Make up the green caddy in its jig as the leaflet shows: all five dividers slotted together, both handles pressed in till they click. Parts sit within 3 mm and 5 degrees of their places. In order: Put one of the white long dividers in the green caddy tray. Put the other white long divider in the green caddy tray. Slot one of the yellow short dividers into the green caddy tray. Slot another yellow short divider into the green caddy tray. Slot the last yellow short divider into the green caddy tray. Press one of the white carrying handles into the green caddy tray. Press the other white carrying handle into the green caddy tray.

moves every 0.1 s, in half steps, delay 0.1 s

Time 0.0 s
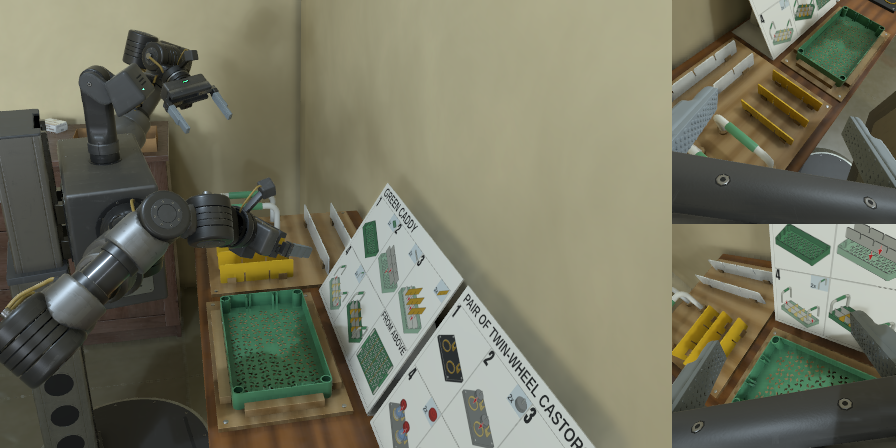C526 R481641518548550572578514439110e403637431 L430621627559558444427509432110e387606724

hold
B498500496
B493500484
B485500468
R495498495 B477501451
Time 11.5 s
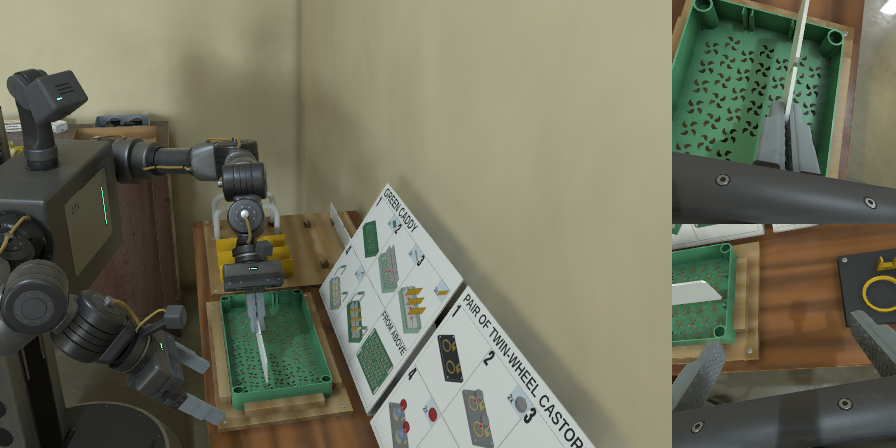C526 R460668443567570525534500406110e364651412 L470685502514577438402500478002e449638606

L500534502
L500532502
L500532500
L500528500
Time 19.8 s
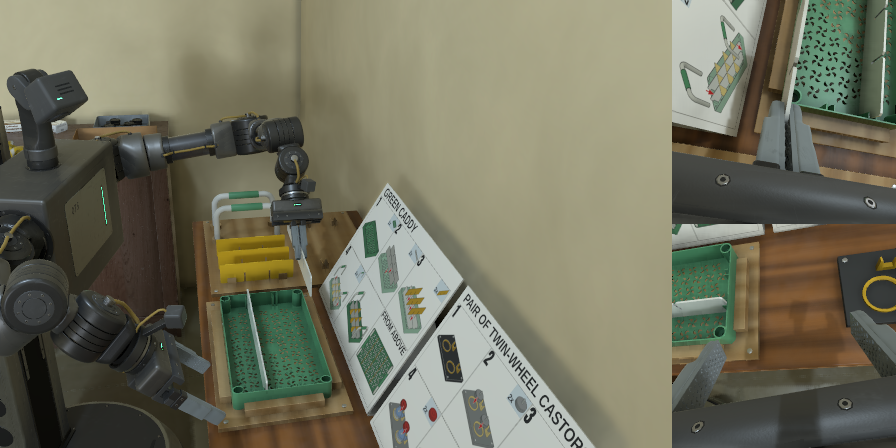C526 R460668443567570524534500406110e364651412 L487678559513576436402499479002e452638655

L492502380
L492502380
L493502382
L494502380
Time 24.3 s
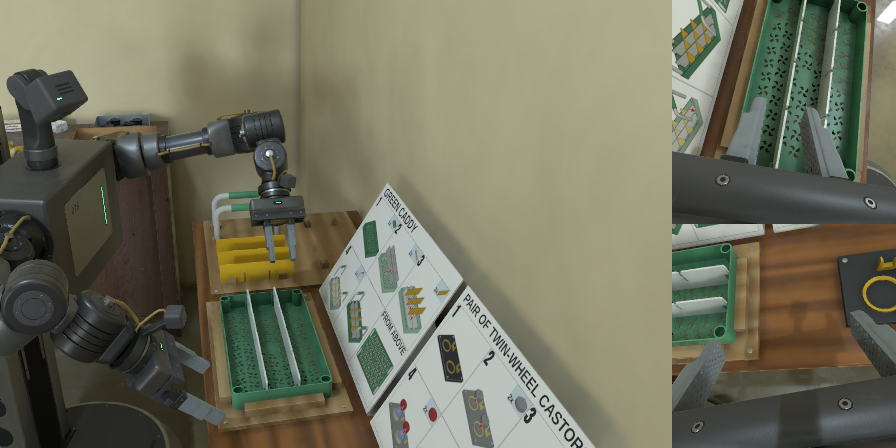C526 R459668443567570525534500406110e363651412 L478665547516573434403501478031e452631649

L485468617498500502500
L485468615
L483468617498502500500
L483470615
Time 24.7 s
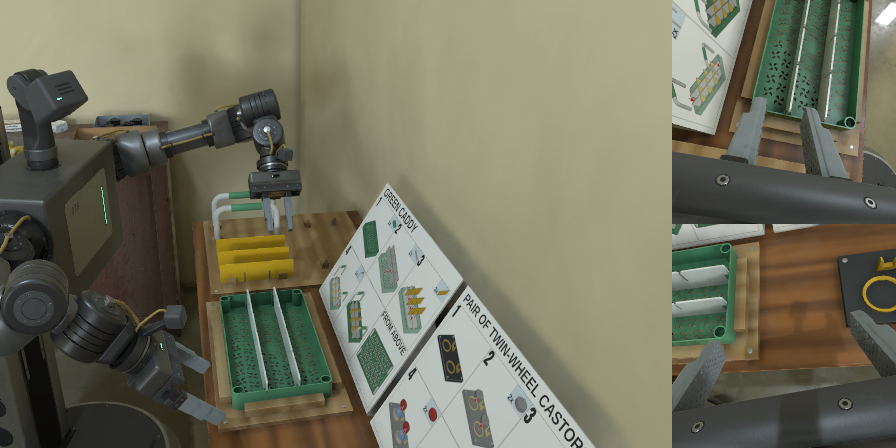C526 R459668443567570525534500406110e363651412 L475659568516572433403500477031e447631669

L485470617
L485468617498500502500e439480602
Re498496500 L483470617e433478599
L483468617e433484590
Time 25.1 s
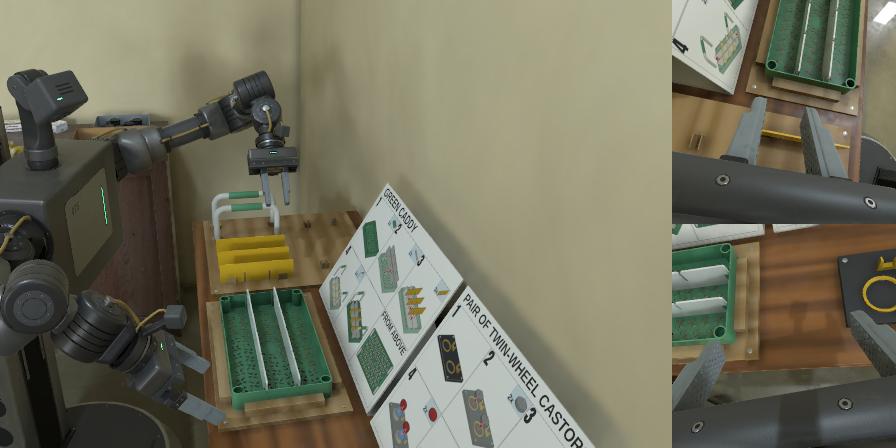C526 R460668443567570525534500406110e364651412 L472652593516571432403500477031e436628688

L483468615498502500500e437498579
L485470615e430492576
L485470615e424486572
L483468613e422476564
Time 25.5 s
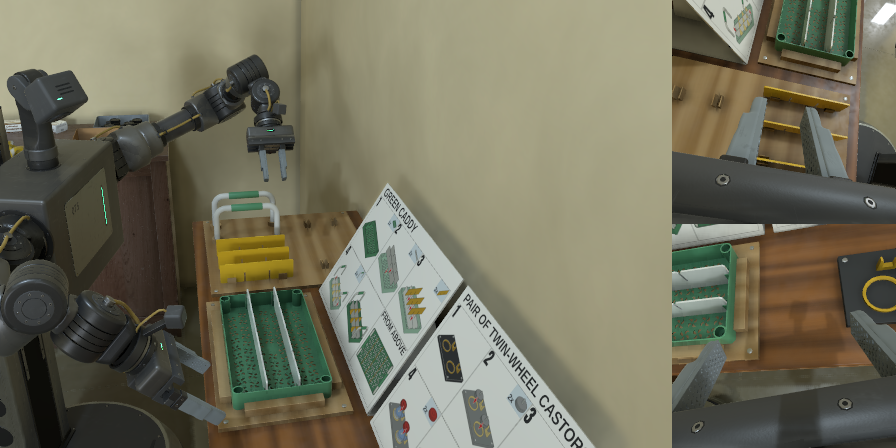C526 R460668443567570525534500406110e363651412 L469647612516571431402500478031e423626703

L484468609498500500500e423478556
L486472601e427478547
L489478584e444484534
L492484560500500502500e461486521
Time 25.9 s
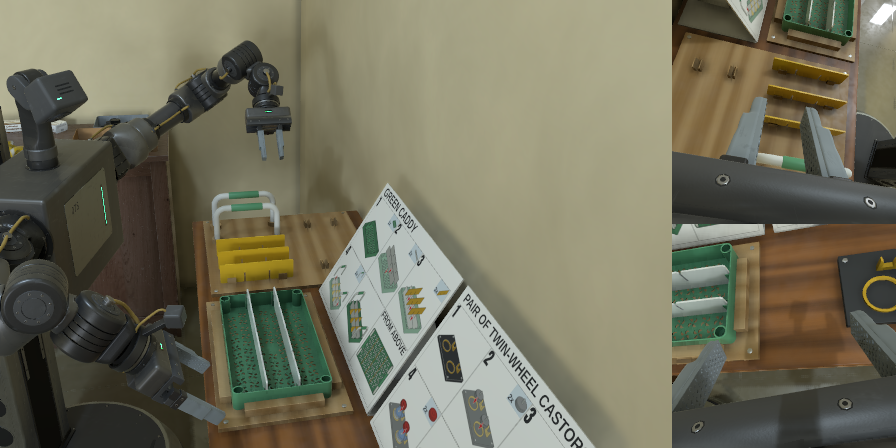C526 R459668443567570525534500406110e363651412 L467641632516570430402501478031e409623712

L496492530
hold
hold
hold
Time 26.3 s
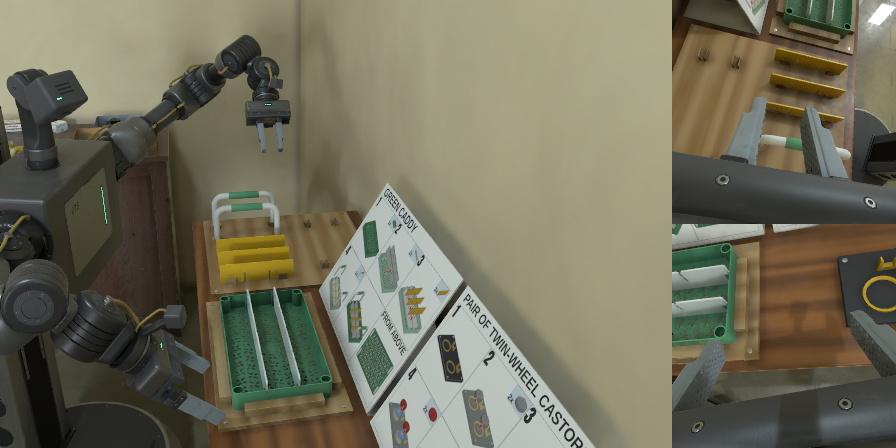C526 R459668443567570525534500406110e363651412 L466640635516570430402500478031e407622713

hold
B497500504
B489500515
B476499531
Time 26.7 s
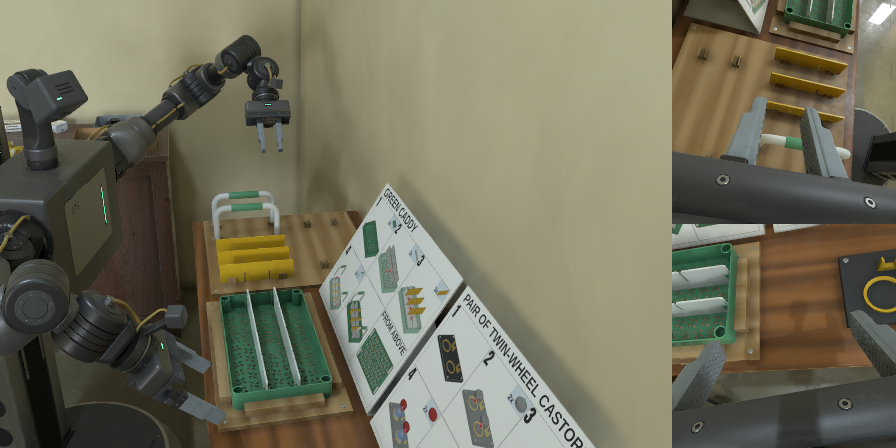C526 R460669444567570526535500406110e364651413 L464641637516570430403499477031e404622714

R495496503 L493496505 B464498547
R494494507 B455498559
L493496505 B448497568
B443496574
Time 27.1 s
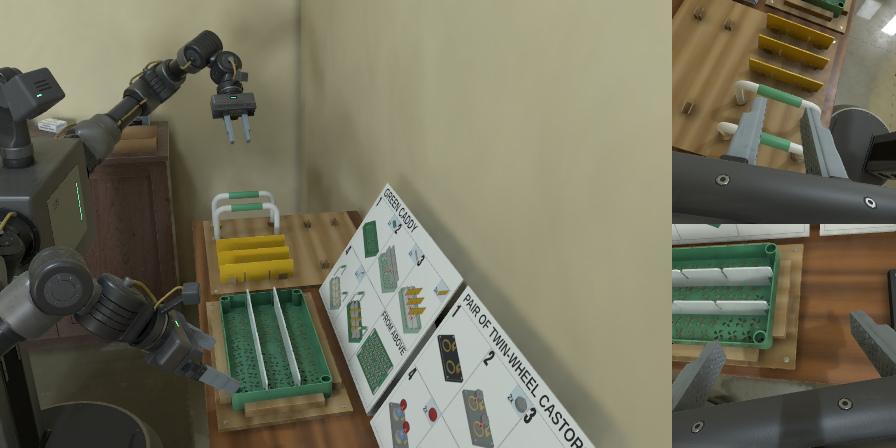C526 R461668465562570536550500413110e372651418 L435641656527570434408499462031e363621722

B442496575
B445497570
B451497562
B460498551
